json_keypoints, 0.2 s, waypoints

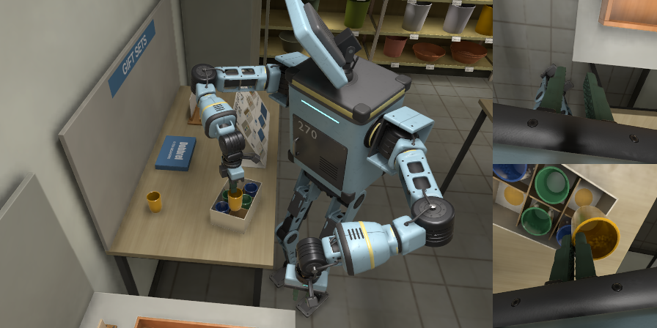R 398 -105 181, 2 4 -100, 30 95 5, 4. L 494 346 158, 0 0 -100, 63 -78 0, 24. Base. Camera 972 650 1162, -48 -57 -67, -78 63 2
{"right": {"points": [395.6, -110.8, 301.1, 394.2, -117.0, 180.6, 401.4, -93.9, 181.8]}, "left": {"points": [494.0, 346.2, 278.3, 508.0, 329.3, 158.3, 480.5, 363.3, 158.3]}, "base": [0.0, 0.0, 0.000]}

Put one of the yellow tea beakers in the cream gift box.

{"right": {"points": [388.0, -102.2, 300.6, 387.8, -105.7, 180.3, 392.9, -86.4, 181.3]}, "left": {"points": [493.9, 345.8, 277.7, 507.6, 328.9, 157.7, 480.2, 362.9, 157.7]}, "base": [-0.1, -0.1, 0.000]}
